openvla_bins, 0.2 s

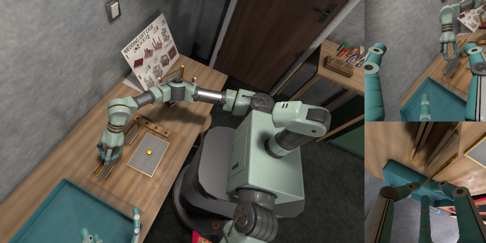R -318 157 786, -35 84 41, 89 44 -15, 22, tips 0 -19 147, 16 9 146, -17 9 146. L -207 292 507, -49 -75 43, 85 -31 42, 142, tips 0 82 147, 71 -41 147, -71 -41 147. Camera 928, 13 -49 -86

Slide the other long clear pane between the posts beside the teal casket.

127 133 137 128 128 128 40 128 128 128 128 128 128 128 128 128 128 128 128 128 128 128 255 128 128 128 128 128 128 128 128 128
